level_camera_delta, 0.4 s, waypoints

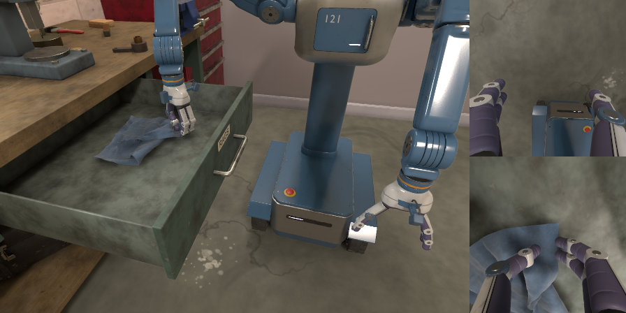R -178 440 753, 0 100 -1, 72 0 -69, 21, tips 0 -20 145, 12 19 147, -12 19 147. L 352 546 427, -2 100 -5, -96 -1 30, 126, tips 0 75 145, 12 -74 147, -12 -74 147. Camera 1085, -2 59 81, 100 3 0

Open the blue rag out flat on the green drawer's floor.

R500502500500500500485t500507501i500492500m500491500 L500500500500500500500
